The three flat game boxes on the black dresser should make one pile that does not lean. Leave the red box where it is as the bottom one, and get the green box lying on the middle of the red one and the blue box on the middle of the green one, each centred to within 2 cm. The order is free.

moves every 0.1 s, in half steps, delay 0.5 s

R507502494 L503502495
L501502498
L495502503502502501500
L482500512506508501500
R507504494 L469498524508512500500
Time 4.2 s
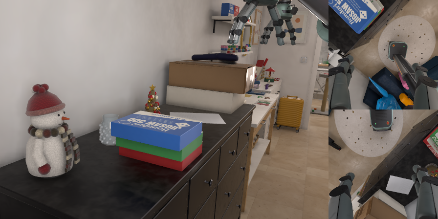C514 R619497554500600500404500470126t500425646i512574647m488574647e668466497 L560497442500600500596500529126t500575645i512426647m488426647e538464370

L452498534511516502500
L438502543513520503500
L425504548513522505500
L411510551514524507500
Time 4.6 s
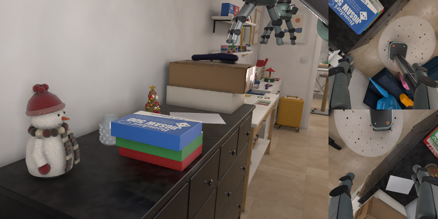C514 R619497554500600500404500470126t500425646i512574647m488574647e668466497 L559497444500600501596500527126t500575645i512426647m488426647e537465371

L403518549514524509500
L390532548512524509500
L382546540507522511500
L375562529501522512500
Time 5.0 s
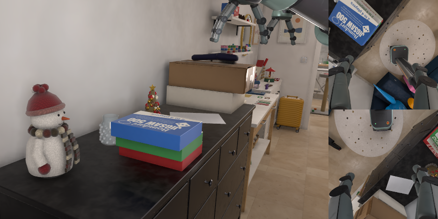C514 R619497554500600500404500470126t500425646i512574647m488574647e668466497 L546497453500600510599499514126t500575645i512426647m488426647e533471375

L377576518497522513500e488552527
L384590504493520512500e489564531
L391602492488518511500e493568530
R508504492 L404610477483518508500e498564525
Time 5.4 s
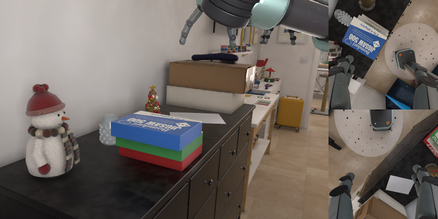C514 R619497554500600500404500471126t500425646i512574647m488574647e668466497 L523502464497598517600504497126t500575645i512426647m488426647e528482383

L419612468481518505500e499566521
L433612460480518503500e503562522
L451602458480516503500e505556519
L463590457480514501500e508552517
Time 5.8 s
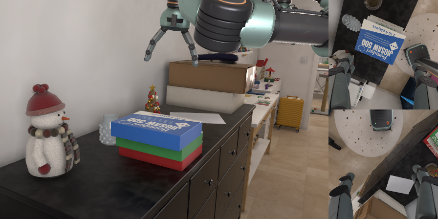C514 R619497554500600500404500471126t500425646i512574647m488574647e668466497 L498520466493599513598509482126t500575645i512426647m488426647e525495389

L476576460482512500500
L486560466485508499500
L492540475490506500500
L499518486
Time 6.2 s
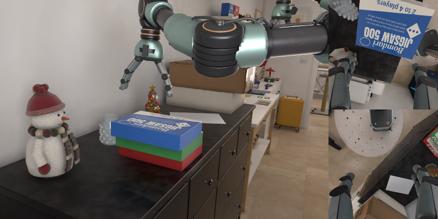C514 R618497554500600500404500470126t500425646i512574647m488574647e668466497 L483542459494600500595506469126t500575645i512426647m488426647e526506393

hold
hold
L505500497500500500500
hold
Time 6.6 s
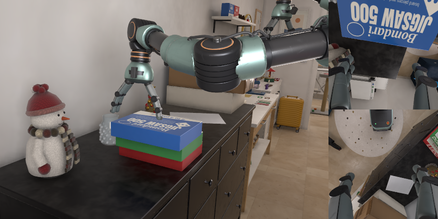C514 R619497554500600500404500470126t500425646i512574647m488574647e668466497 L478555453495599490593501462126t500575645i512426647m488426647e527512395

L505506495
L506514492
L508532490
L512554489
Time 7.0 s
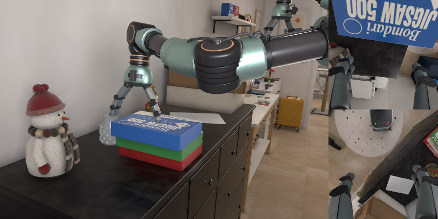C514 R619497554500600500404500471126t500425646i512574647m488574647e668466497 L478556453494599489592501462126t500575645i512426647m488426647e527513395

L512574489
L511590493
L508592498
L507580503
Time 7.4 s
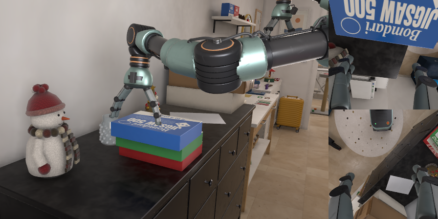C514 R619497554500600500404500471126t500425646i512574647m488574647e668466497 L478559452495599489592501462126t500575645i512426647m488426647e527512393

L508556508
L512528516
L515512519
L512502518502500500500
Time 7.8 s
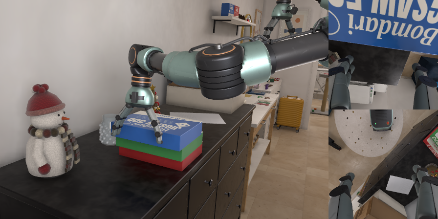C514 R619497554500600500404500470126t500425646i512574647m488574647e668466497 L480576451495599489592501462126t500575645i512426647m488426647e529519392

L508500517506500499500
L507500521507500496500
L508502527509500496500
L509500531509500496500
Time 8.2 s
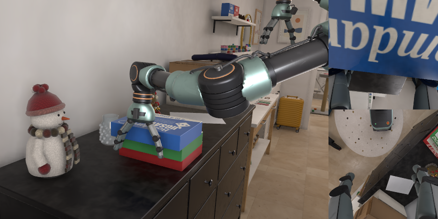C514 R619497554500600500404500470126t500425646i512574647m488574647e668466497 L481584454495599489592501462126t500575645i512426647m488426647e532527396

L509500531509502496500
L509500529509500496500
L508500525509500496500
L507500521
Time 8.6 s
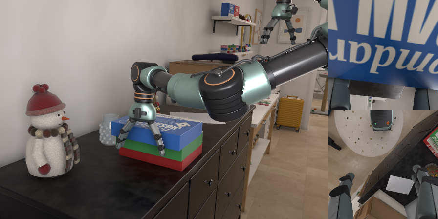C514 R619497554500600500404500470126t500425646i512574647m488574647e668466497 L482584459497600494592500462126t500575645i512426647m488426647e532529399

L508500517
L509500522502500500500
L512500526
L514500532502498500500
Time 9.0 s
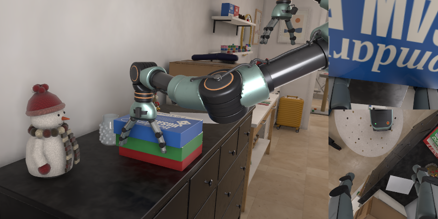C514 R619497554500600500404500471126t500425646i512574647m488574647e668466497 L483584465500600501592500461126t500575645i512426647m488426647e533531402

L513500530
L513500528
L510498518502500500500
L505494505
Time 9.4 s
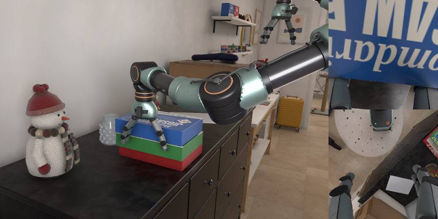C514 R619497554500600500404500470126t500425646i512574647m488574647e668466497 L484584470501600502592500461126t500575645i512426647m488426647e534533407

L498484490
L493472477
L488458468
L488440468496500501500
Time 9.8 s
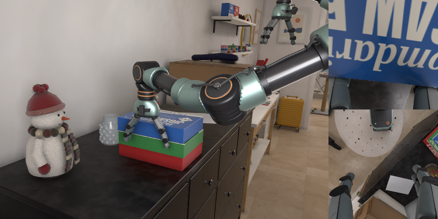C514 R619497554500600500404500470126t500425646i512574647m488574647e668466497 L486584475502600503592500461126t500575645i512426647m488426647e536535412

L489426472
L490420476497500503500
L493426477
L495438481
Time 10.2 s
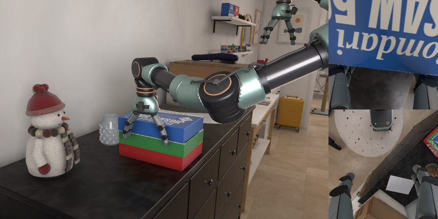C514 R619497554500600500404500471126t500425646i512574647m488574647e668466497 L484579472502600503592500461126t500575645i512426647m488426647e533531408

L496454484498500500500
L499468488
L500482492
hold
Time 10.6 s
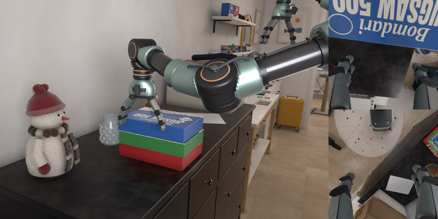C514 R618497554500600500404500470126t500425646i512574647m488574647e668466497 L481563467500600501592500461126t500575645i512426647m488426647e530524405

hold
hold
hold
L505500497
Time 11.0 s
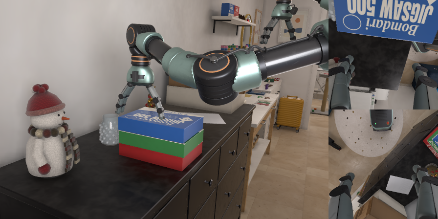C514 R619497554500600500404500470126t500425646i512574647m488574647e668466497 L480556465500600500592500461126t500575645i512426647m488426647e528520405

L509500496
hold
L507502494
hold
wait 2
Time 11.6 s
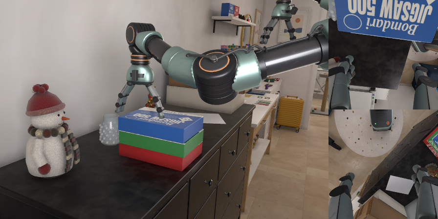C514 R619497554500600500404500470126t500425646i512574647m488574647e668466497 L481556465500600500592500461126t500575645i512426647m488426647e528520404

hold
hold
L503500497
hold
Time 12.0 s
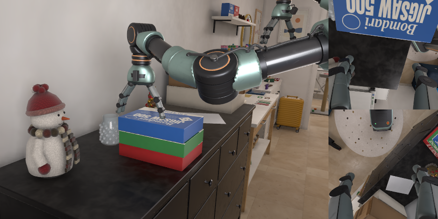C514 R619497554500600500404500471126t500425646i512574647m488574647e668466497 L481556464500600500592500461126t500575645i512426647m488426647e528520403

hold
hold
hold
hold
